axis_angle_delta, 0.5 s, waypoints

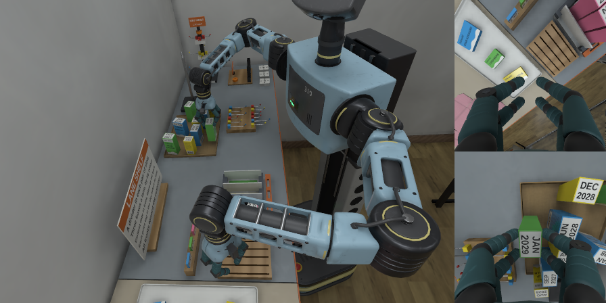R 359 -365 921, 0 0 -100, 93 -38 0, 31, tips 19 -23 131, 19 24 131, -19 24 131, -19 -23 131. L 479 307 1017, 0 0 -100, -92 -40 0, 17, tips 19 16 131, 19 -16 131, -19 -17 131, -19 16 131. Base. Camera 490 596 1656, -14 -70 -70, -95 30 -12

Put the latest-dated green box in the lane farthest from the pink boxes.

right position: 0.2 20.0 4.6; rotation: 0.35 0.45 0.82 0.6; gripper: 1.6; thumb: 0.0 0.6 -0.1; index: 0.0 -0.9 -0.3; middle: 0.0 -1.0 -0.3; ring: 0.0 1.0 -0.3
left position: 0.0 0.1 0.0; gripper: 1.7; thumb: 0.0 0.0 0.0; index: 0.0 0.0 0.0; middle: 0.0 0.1 0.0; ring: 0.0 -0.1 0.0
base: 0.0 0.0 0.0
